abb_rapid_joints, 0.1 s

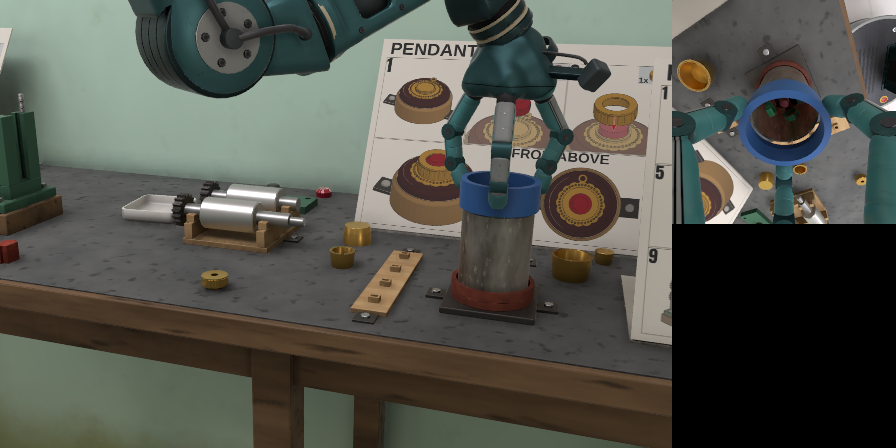R joints 23 16 98 -12 -76 -164, 483 -197 136, 0 0 -100, -76 66 0, 77, tips 0 -46 152, 41 24 152, -40 23 152. Torso joints 795. Base. Camera -237 -468 317, 80 53 -29, 56 -83 1
MoveAbsJ [23.4,16.0,98.5,-11.5,-76.1,-163.6], vmax, fine, tool0;
g_MoveTo 76.9;
Set_thumb [0.0,-46.2,152.1];
Set_index [41.4,23.9,152.2];
Set_middle [-40.0,23.1,152.1];
Set_torso [794.9];
Set_base [0.0,0.0,0.0];

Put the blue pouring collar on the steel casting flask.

MoveAbsJ [23.2,15.4,97.0,-11.8,-74.0,-163.0], vmax, fine, tool0;
g_MoveTo 62.2;
Set_thumb [0.0,-23.4,146.2];
Set_index [12.9,7.2,143.3];
Set_middle [-12.1,6.4,142.7];
Set_base [0.2,0.0,0.0];
